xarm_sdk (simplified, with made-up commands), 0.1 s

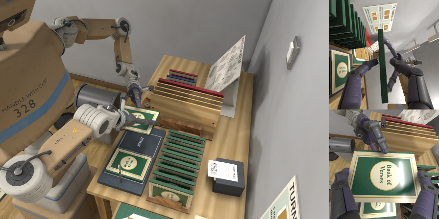R 400 132 218, 8 74 -66, 99 0 12, 126, tips 0 -85 139, 0 85 140. L 396 181 221, 54 -84 10, -13 3 99, 27, tips 0 21 146, 0 -22 147. Base. Camera 680 -473 914, -19 69 -69, 94 32 6
right.set_servo_cartesian([399.6, 131.8, 218.1, 169.6, -47.5, 97.6])
right.set_gripper_position(850)
right.move_thumb(0.0, -84.7, 139.4)
right.move_index(0.0, 85.0, 139.8)
left.set_servo_cartesian([396.4, 180.6, 221.1, 84.4, -5.3, 33.1])
left.set_gripper_position(180)
left.move_thumb(0.0, 21.5, 145.8)
left.move_index(0.0, -21.9, 146.5)
base.move(0.0, 0.0, 0.0)

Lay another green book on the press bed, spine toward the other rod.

right.set_servo_cartesian([399.8, 131.6, 218.8, 169.5, -47.5, 97.6])
right.move_thumb(0.0, -70.2, 145.4)
right.move_index(0.0, 59.4, 148.6)
left.set_servo_cartesian([396.4, 183.5, 220.5, 84.4, -5.3, 33.1])
left.set_gripper_position(185)
left.move_thumb(0.0, 21.5, 145.5)
left.move_index(0.0, -21.7, 146.5)
